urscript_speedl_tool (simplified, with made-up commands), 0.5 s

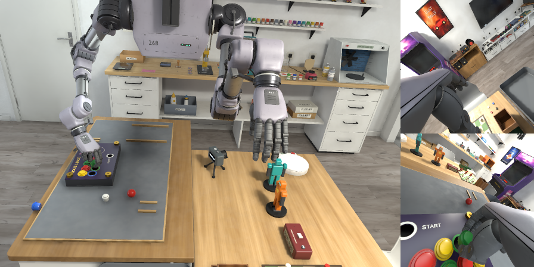R -412 759 1050, 3 100 -2, 78 -4 -62, 23, tips 14 28 124, 22 65 126, 5 66 125, -12 43 56, -28 40 51. L 164 361 619, 0 100 0, -1 0 100, 96, tips 15 12 123, 26 -105 124, 5 -106 125, -16 -106 122, -40 -102 103. Base. Camera 1723, 3 48 87, 100 -7 0

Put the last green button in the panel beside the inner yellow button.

right: speedl(in_tool([0.001, 0.000, 0.026, -0.01, -0.01, 0.00]), a=5)
right: rq_move(234)
right: set_thumb([0.000, 0.000, 0.000])
right: set_index([0.000, 0.000, 0.000])
right: set_middle([0.000, 0.000, 0.000])
right: set_ring([0.000, 0.000, 0.000])
right: set_little([0.000, 0.000, 0.000])
left: speedl(in_tool([0.000, 0.000, 0.000, 0.00, 0.00, 0.00]), a=5)
left: rq_move(0)
left: set_thumb([0.000, 0.000, 0.000])
left: set_index([0.000, 0.000, 0.000])
left: set_middle([0.000, 0.000, 0.000])
left: set_ring([0.000, 0.000, 0.000])
left: set_little([0.000, 0.000, 0.000])
set_base([0.000, 0.000, 0.000])
